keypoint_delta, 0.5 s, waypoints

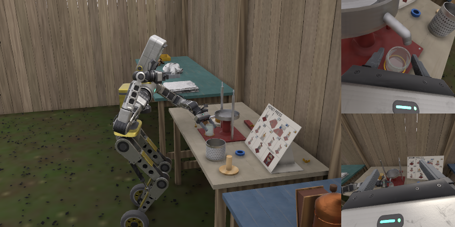R 4 438 1902, 91 7 41, 41 -7 -91, 110. L 251 881 2167, 53 57 -63, -77 0 -64, 74. Base. Camera 946, -1 33 94, 100 3 0

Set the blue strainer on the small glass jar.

R545590477506499485492502516 L470434554502501502501501504 B500500500
